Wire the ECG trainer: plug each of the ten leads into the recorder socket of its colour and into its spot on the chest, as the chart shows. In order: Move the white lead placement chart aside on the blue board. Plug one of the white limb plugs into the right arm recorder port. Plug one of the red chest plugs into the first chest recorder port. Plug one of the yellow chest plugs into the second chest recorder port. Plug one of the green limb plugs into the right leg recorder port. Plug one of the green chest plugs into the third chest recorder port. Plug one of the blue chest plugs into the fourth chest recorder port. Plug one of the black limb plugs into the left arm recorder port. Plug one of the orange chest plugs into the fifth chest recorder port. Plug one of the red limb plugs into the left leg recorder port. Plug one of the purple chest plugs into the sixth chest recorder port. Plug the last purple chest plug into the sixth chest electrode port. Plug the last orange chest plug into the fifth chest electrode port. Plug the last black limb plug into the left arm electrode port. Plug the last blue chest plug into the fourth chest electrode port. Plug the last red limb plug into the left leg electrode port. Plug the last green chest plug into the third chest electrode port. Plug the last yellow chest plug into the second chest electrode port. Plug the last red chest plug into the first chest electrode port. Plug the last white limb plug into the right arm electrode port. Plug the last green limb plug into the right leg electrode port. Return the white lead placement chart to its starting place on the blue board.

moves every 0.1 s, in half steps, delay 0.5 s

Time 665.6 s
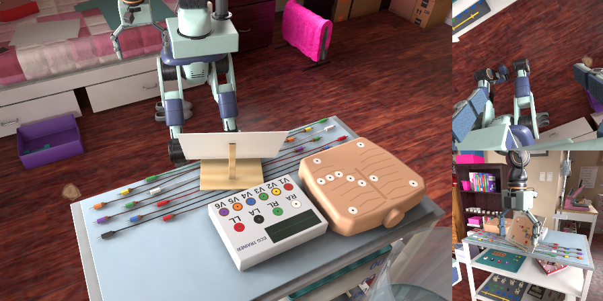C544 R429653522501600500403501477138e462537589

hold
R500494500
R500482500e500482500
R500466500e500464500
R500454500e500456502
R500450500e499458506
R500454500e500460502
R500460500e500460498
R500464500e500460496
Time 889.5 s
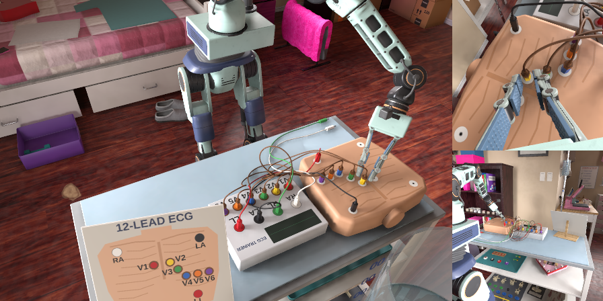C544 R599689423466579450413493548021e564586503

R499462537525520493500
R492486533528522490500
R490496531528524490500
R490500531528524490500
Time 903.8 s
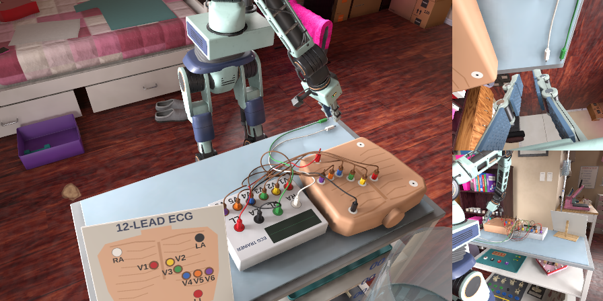C544 R584680480547583530442503581021e496559486

R506558514
R505534506
hold
hold
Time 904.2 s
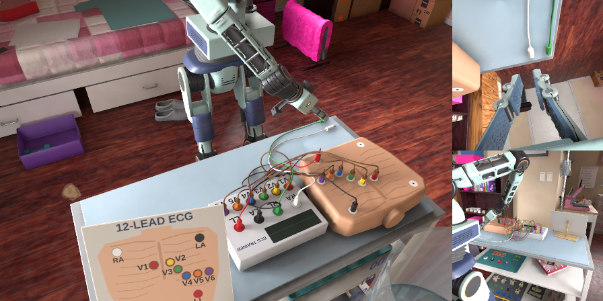C544 R578689490566567535452501588021e474578480

hold
hold
hold
hold
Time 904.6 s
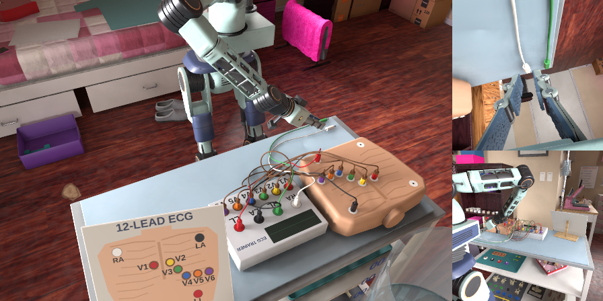C544 R579702494571561536455500589021e469595477

R501498498
hold
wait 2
R518506508500502500500
R539512516
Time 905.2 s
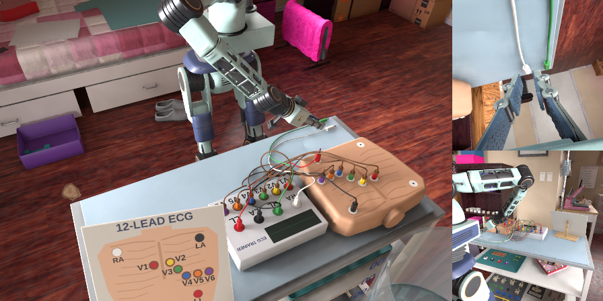C544 R579702494570562536455500589021e469595477

R553522525
R553528525
R536532518
R517530507
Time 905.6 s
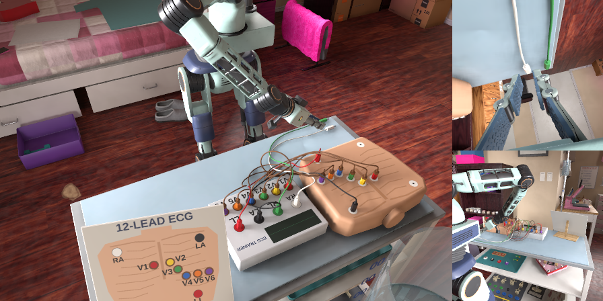C544 R579702494570562536455500589021e469594477

R506518502
R500506500
hold
R500504500500500500479
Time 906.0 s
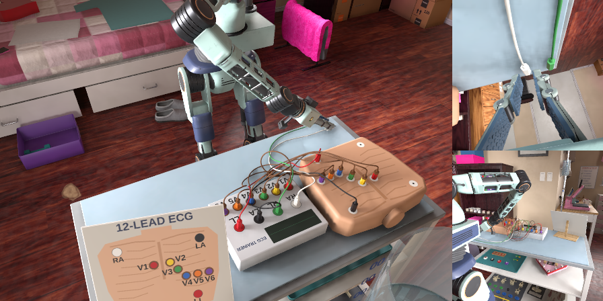C544 R590707499570562536455499589021e477600474

hold
hold
hold
hold
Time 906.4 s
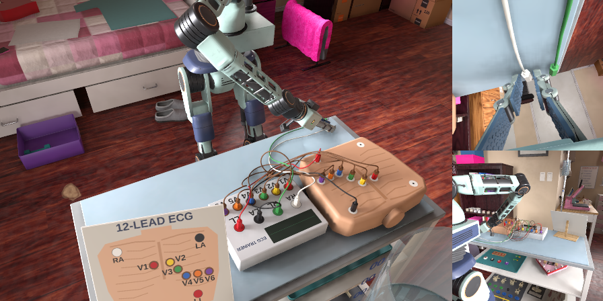C544 R591709500570561535455500590021e480604473

hold
hold
hold
R499476497492498504500
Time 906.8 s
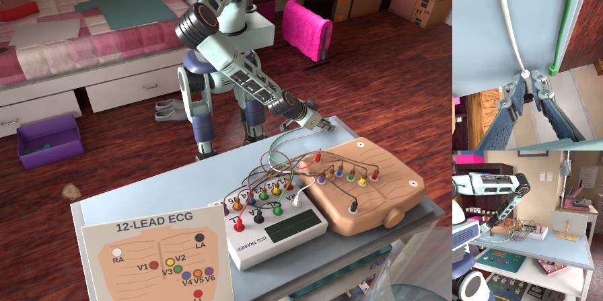C544 R591710500570561536455499589013e479604473

R495446494487492507500
R494420492482486511500
R497410484479482514500e554354528
R503418478478478518500e571360539
R510432469479476521500
R518448464481476521500
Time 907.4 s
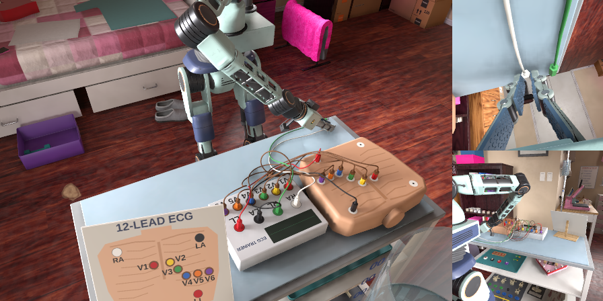C544 R591708499570563535455501589013e480601473

R521456460481476521500
R524466457481476521500
R525470455481476521500
R527472456481476521500
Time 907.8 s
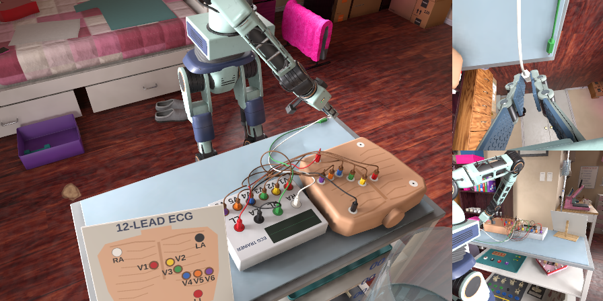C544 R590690496558574532444509582013e491572479

R525472455479476521500
R525472453479476521500
R525474453478478522500
R528476452479478521500
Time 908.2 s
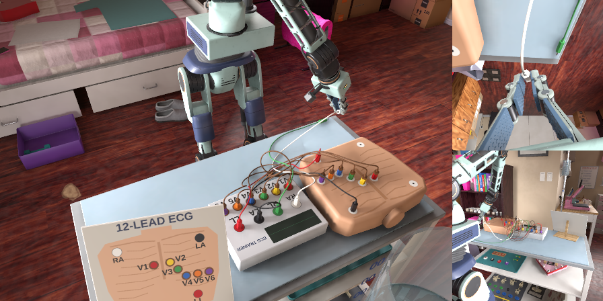C544 R594681488540587530428510569013e510556489

R530478451477476520500
R528480450478476518500e552518514
R531482449476478517500e550520514
R531484447474478515500
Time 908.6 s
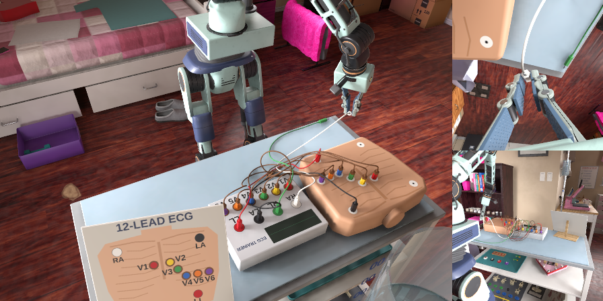C544 R600674478521595522415507553013e525552496

R534486446472478514500
R536490444471478512500
R536494444470478507500
R537498443469478505500
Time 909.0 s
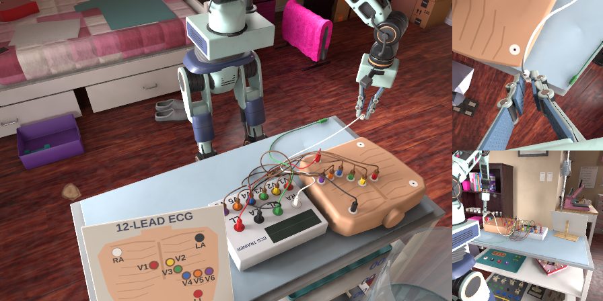C544 R606669468504600509407500537013e538554500

R540500441468480502500
R541504442466480500500
R541508442465480497500
R543512438466480495500
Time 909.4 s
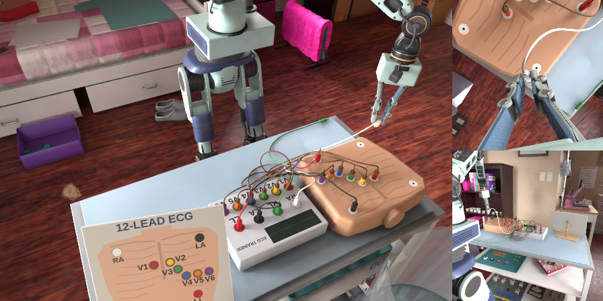C544 R613666456493599489402496521013e549560504

R541520437468482496500
R536542438471484497500e529548501
R532562439476484497500
R519566454486490498500
